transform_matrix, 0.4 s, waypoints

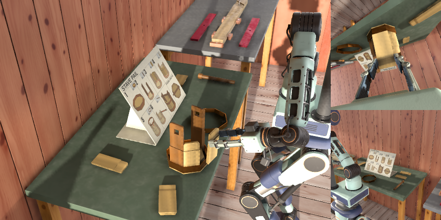R 247 445 987, 87 -24 -44, 27 96 1, 57. Base. Camera -2 1505 1856, 32 -76 -57, -93 -37 -3
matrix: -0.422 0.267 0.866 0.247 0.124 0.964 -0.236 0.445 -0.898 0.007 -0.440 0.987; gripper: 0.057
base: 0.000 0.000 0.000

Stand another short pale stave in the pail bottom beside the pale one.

matrix: -0.411 0.253 0.876 0.261 0.110 0.967 -0.228 0.442 -0.905 0.002 -0.426 0.982; gripper: 0.047
